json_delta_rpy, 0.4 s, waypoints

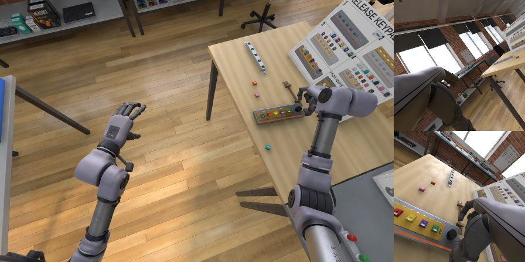R 653 -348 58, 0 0 -100, 98 20 0, 23, tips 15 20 108, 23 73 109, 5 43 73, -11 40 65, -27 38 59. L 427 271 108, 63 -10 -77, -77 5 -63, 96, tips 15 12 123, 26 -105 124, 5 -106 125, -16 -106 122, -40 -102 103. Base. Camera 215 11 683, 36 7 -93, 20 -98 0

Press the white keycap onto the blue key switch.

{"right": {"position": {"x": 0.1, "y": -0.1, "z": 0.8}, "grip": 0.34, "thumb": {"thumb_x": -0.5, "thumb_y": -10.3, "thumb_z": 11.6}, "index": {"index_x": 1.0, "index_y": 13.1, "index_z": 13.2}, "middle": {"middle_x": 0.0, "middle_y": 0.4, "middle_z": 0.9}, "ring": {"ring_x": -0.1, "ring_y": -0.1, "ring_z": 0.1}, "little": {"little_x": -0.3, "little_y": 0.0, "little_z": -0.3}}, "left": {"position": {"x": 0.2, "y": -0.1, "z": 0.8}, "thumb": {"thumb_x": 0.0, "thumb_y": -0.1, "thumb_z": 0.0}, "index": {"index_x": 0.0, "index_y": 0.1, "index_z": 0.0}, "middle": {"middle_x": 0.0, "middle_y": 0.1, "middle_z": 0.0}}, "base": {"forward": -0.3, "left": -0.4, "turn_left": 0.0}}
